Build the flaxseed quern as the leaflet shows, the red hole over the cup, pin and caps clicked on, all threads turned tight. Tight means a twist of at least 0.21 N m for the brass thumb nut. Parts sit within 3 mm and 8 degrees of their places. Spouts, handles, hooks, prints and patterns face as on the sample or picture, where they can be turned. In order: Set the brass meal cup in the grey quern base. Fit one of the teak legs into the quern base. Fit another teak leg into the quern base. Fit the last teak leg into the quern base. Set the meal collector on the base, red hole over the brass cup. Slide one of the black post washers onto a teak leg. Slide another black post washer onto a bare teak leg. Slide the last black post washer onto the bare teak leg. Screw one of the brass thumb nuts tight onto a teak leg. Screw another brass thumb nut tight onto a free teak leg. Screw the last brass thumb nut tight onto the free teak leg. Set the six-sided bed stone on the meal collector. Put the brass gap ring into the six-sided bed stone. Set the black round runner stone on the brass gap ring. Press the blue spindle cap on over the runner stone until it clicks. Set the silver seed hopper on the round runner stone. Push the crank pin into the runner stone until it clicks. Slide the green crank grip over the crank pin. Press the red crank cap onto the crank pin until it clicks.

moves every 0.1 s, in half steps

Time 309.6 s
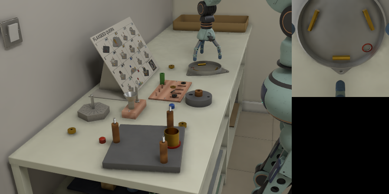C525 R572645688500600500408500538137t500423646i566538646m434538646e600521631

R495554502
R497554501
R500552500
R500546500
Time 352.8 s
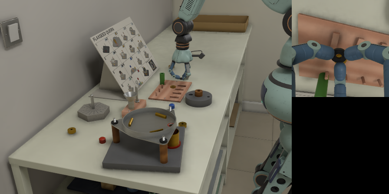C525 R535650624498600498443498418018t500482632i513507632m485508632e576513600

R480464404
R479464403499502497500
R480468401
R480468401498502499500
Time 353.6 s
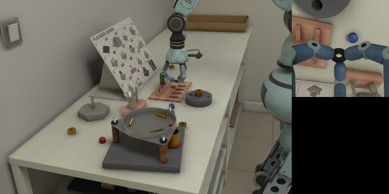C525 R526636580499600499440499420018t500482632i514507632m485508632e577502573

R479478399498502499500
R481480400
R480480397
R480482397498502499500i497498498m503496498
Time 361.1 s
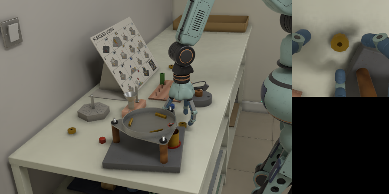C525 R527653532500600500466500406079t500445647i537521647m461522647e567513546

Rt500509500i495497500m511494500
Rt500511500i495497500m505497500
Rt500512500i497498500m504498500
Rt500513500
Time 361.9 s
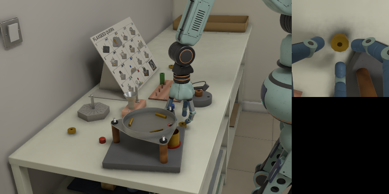C525 R527653532500600500466500406041t500467646i522513645m478513645e567513546

R500504500t500508499i495497499m505497499
R503520502t500500501i504502501m496502501
R506534501
R504530500i506504502
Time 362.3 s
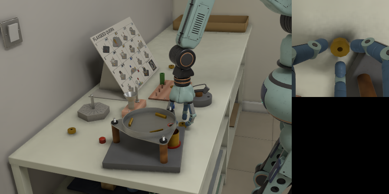C525 R528656532500600500466500406037t500471646i522512645m478513645e565516546

R500518500m497502501
hold
hold
Rt500506500i495497500m505497500
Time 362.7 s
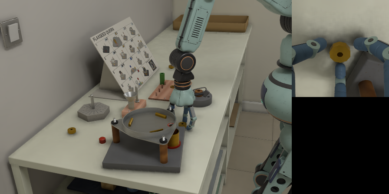C525 R528659532500600500466500406045t500469647i526515647m473515647e564518545

Rt500512500i489494500m510494500
Rt500512500i490494500m510494500
Rt500504499i494496498m506497498
Rt500508496i489493494m511494494
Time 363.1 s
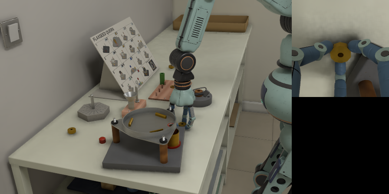C525 R528659532500600500466500406028t500478647i519511647m481511647e564518545

Rt500510495i486492492m514492493
Rm513493494
Rt500510496m513493494
Rm513492494
Rt500510495i486493493
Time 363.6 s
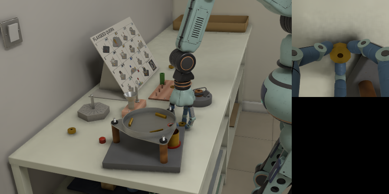C525 R528659532500600500466500406025t500479646i518510646m482510646e564518545

Rt500511495m514492493
Ri485493493
R500498500i485492493m515491493
R500486500m515491492
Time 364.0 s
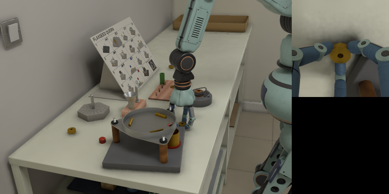C525 R528659532500600500466500406025t500480646i517510646m482510646e564518545

R500476500t500511495i485492492m516491492
R500474500t500512495i484492492
R502480501i483491491m517490490
R502488501t500513494m518489490
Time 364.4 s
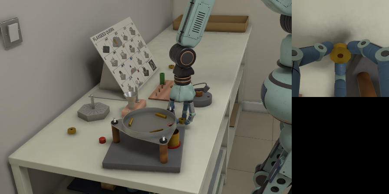C525 R528654532500600500466500406025t500480646i517510646m482510646e567514546

hold
hold
hold
R485460498500498500500
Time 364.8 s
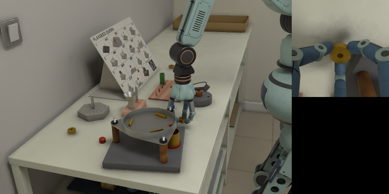C525 R528653533500600500466500406025t500480646i517510646m482510646e567514546

R469420499
R462404495500498500500
R459408486500498500500
R455416470500496500500
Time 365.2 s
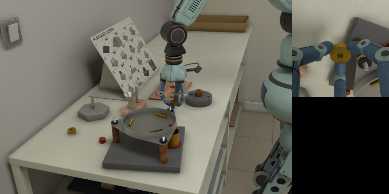C525 R520635531500600500468500405025t500480646i517510646m482510646e574505548

R455430458
R465464455500498500500
R480502461
R492512477
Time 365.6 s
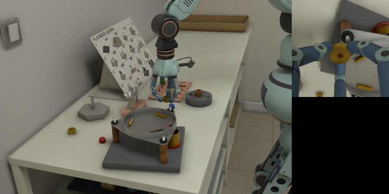C525 R513627521500600500469501405025t500480646i517510646m482510646e574506545

R497504494
hold
hold
R517504494
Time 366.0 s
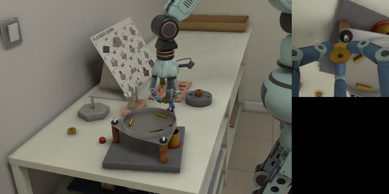C525 R513627521500600500469500405025t500480646i517510646m482510646e574506544

R529508489
R519510490
R503510495
R496514500
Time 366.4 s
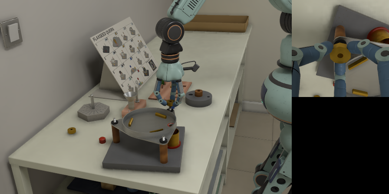C525 R517629519500600500469500405025t500480646i517510646m482510646e575506543

R496516500
R498514499
R500510500
R500506500
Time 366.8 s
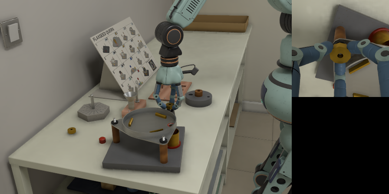C525 R516632519500600500469500405025t500480646i517510646m482510646e573507543

hold
hold
R500500500500508500500
R500500500500522500500
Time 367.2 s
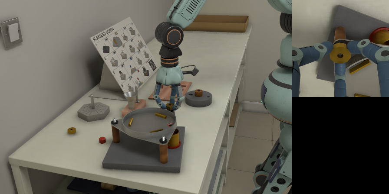C525 R516633519500600500465500406025t500480646i517510646m482510646e573508542

R500500500500556500500
R500500500500592500500
R499500502500608500500
R499500502500608500500
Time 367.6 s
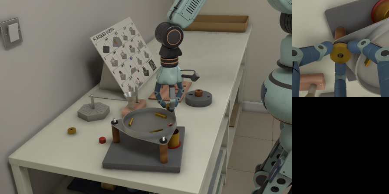C525 R516633519500600500414500449025t500480646i518509646m482510646e573508542

R499500502500610500500
R499500502500610500500i482492491
R501500503500610500500
R501500503500612500500
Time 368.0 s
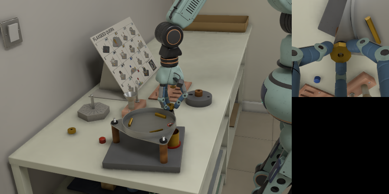C525 R516633519500600500404500528024t500480646i519507646m483511646e573508543

R500502500500612500500i480496491m516488490
R500502500500612500500
R502500501500612500500
R501500503500610500500
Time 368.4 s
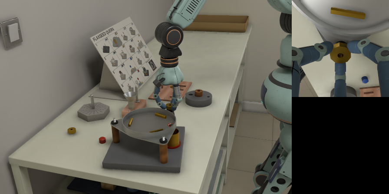C525 R516633519500600500457500591024t500480646i518509646m482510646e573508543

R501500503500610500500
R502500501500610500500
R502500501500610500500
R502500501500612500500
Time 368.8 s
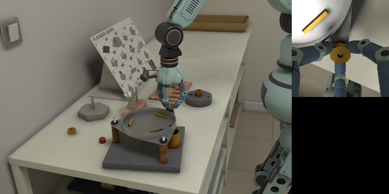C525 R516633519500600500538500593024t500480646i518510646m482510646e573508543

R502500501498610499500
R502500501498604499500
R502500501501564498500
R503500499501522498500
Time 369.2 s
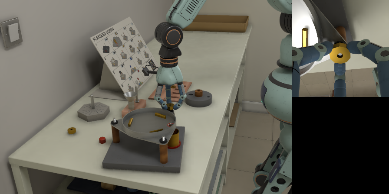C525 R516633520500600500583500555024t500480646i517510646m482510646e573508543

R503500499500504500500
hold
hold
R503488499500490500500t500510496i486495494m513491493
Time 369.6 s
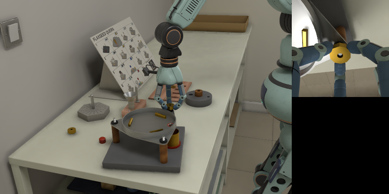C525 R516633520500600500584500555025t500480646i517510646m482510646e573508543

R503476499500476500500t500503499i495498498m505497498
R500476500500444500500t500499500i501500500m500501500
R500482500500410500500t500498499i503501499m499502499
R502496501500396500500t500498500i503501500
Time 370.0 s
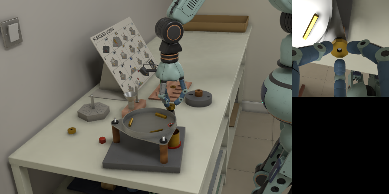C525 R516629519500600500547500588027t500478646i518510645m481510646e575506543

R500502500500392500500t500498501i504502501
R500502500500392500500t500498501m499501501
R500500500500390500500m499501501
R500500500500392500500
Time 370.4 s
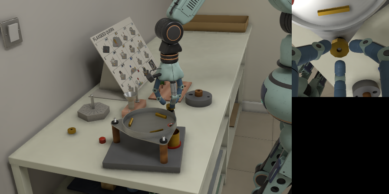C525 R516629519500600500468500595032t500476647i520512646m479512646e575506543

R500500500500392500500t500499500i501501500
R500500500500392500500
R500500500500392500500
R500500500500392500500
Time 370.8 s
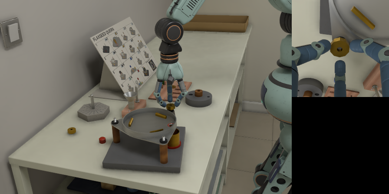C525 R516629519500600500414500550033t500475646i521512646m479512647e575506543

R500500500500392500500
R500500500500394500500
R500500500500392500500
R500500500500392500500
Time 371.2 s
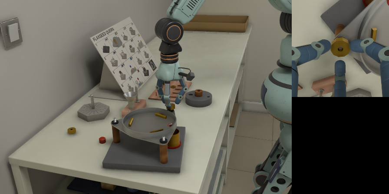C525 R516629519500600500404500472033t500475646i521512646m479512647e575506543

R500500500500390500500
R500500500500392500500
R500500500500394500500
R500502500500392500500
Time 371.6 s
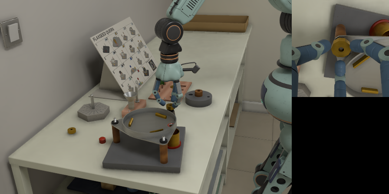C525 R516629519500600500464500407033t500475646i521512646m479512647e575506543

R500502500502392501500
R500500500502392501500
R500498500500392500500
R500500500500392500500
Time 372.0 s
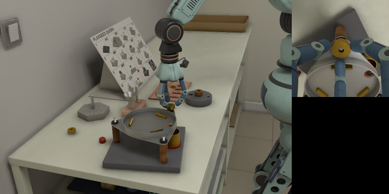C525 R516629519500600500543500410033t500475646i521512646m479512647e575506543

R500500500500392500500
R500500500500392500500
R500500500500392500500
R500500500500392500500
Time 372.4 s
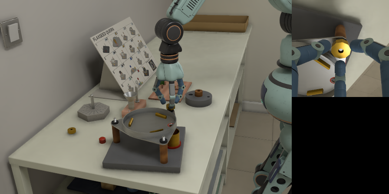C525 R516630519500600500595500469033t500475646i521512646m479512647e575506543

R500502500500396500500m501500500
R500512500500422500500t500505499i494497498m506497498
R500520500500454500500t500504500i496498500m504498500
R500516500500484500500t500504500m501500500
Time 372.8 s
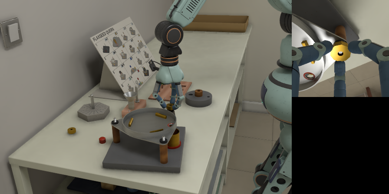C525 R516632519500600500598500519028t500478646i519511646m480510646e574507543

R499508502500514500500t500499500i501500500
R499502502500554500500t500505498i493496497m509496496
R499502502500586500500t500511495i486492493m516491492
R499500502500602500500t500514493i482491490m519488489
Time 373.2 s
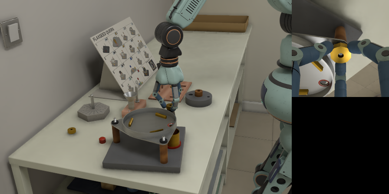C525 R516633519500600500599500483026t500479646i518510646m481511646e573508543

R500500500500604500500t500513494i483491491
R500500500500604500500
R500500500500604500500
R500500500500604500500i483492491
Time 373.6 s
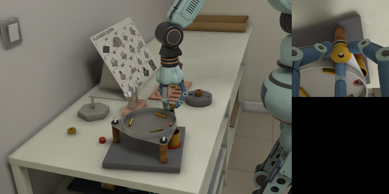C525 R516633519500600500558500419025t500480645i518510645m482511645e573508543

R498500499500604500500m517489491
R497500501500604500500t500510496i485495493m512489493
R497500501500604500500t500512495i482494491m514487492
R497500501500602500500i481493490m515487491
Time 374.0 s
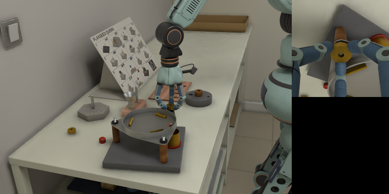C525 R516633519500600500475500403025t500480646i518510645m482510645e573507543

R497500501500604500500t500512494
R497500501500604500500i481493491m516489491
R497500501500604500500
R497500501500604500500
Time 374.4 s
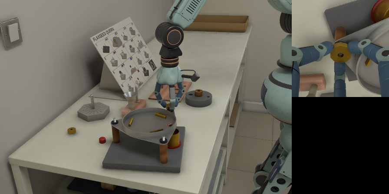C525 R516633519500600500414500449025t500480645i517510645m482509645e573508543

R499500502500602500500
R499500502500604500500
R499500502500602500500
R499500502500604500500
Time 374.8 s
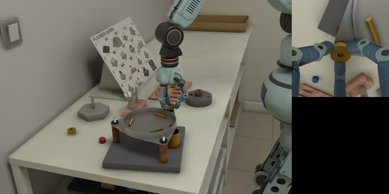C525 R516633519500600500401500515025t500479646i518509645m482510645e573508542

R499500502500604500500
R499500502500602500500
R499500502500604500500
R499500502500604500500
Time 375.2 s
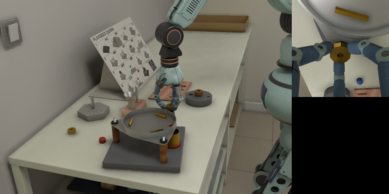C525 R516633519500600500448500585025t500479646i517510645m481508645e573508543

R501500503500604500500
R501500503500604500500i483493491m518492491
R501500503500602500500
R502500501500602500500
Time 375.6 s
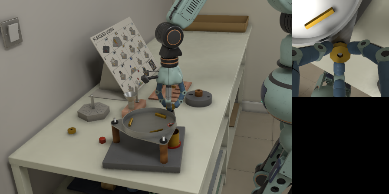C525 R516633519500600500523500597025t500479646i517510645m481509645e573508543

R502500501500602500500
R500500500498604499500
R500500500500596500500
R502500501500562500500
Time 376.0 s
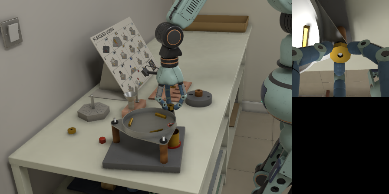C525 R516633519500600500582500558025t500479645i517510645m481509645e573508543

hold
Rt500511496i486494494m515494493
Rt500509497i488495495m514495494
R500498500t500506498i492497497m510496496
R500488500500492500500t500502499i497499499m503499499
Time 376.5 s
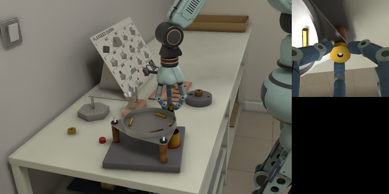C525 R516633519500600500584500555025t500479646i517510646m481509646e573507543

R500480500500478500500t500500499i500500499m499500500
R500480500500444500500t500499499i500500499
R500488500500412500500i500500499
R500500500500396500500t500498501i503501501m499502500
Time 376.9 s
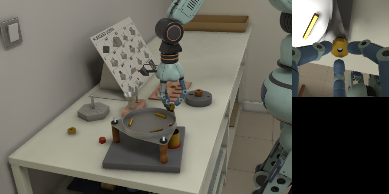C525 R516630519500600500556500583027t500478645i517511645m480509646e575506543

R500502500500390500500t500498501
R500502500500392500500i503501501m499502501
R500500500500392500500m499502501
R500500500500390500500i502501501
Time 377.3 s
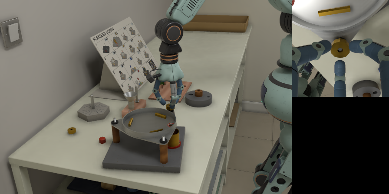C525 R516630519500600500468500595031t500476646i520512646m479512647e574506543

R500500500500392500500t500499500
R500500500500392500500
R500500500500394500500
R500500500500394500500
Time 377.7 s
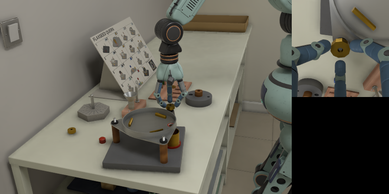C525 R516630519500600500413500550033t500476646i521512647m479512647e574506543

R500500500500394500500
R500500500500392500500
R500500500500390500500
R500500500500392500500
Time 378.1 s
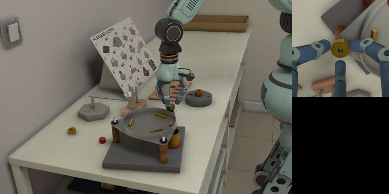C525 R516630519500600500404500472033t500475646i521512647m479512647e574506543

R500500500500392500500
R500500500500390500500
R500500500500392500500
R500500500500392500500
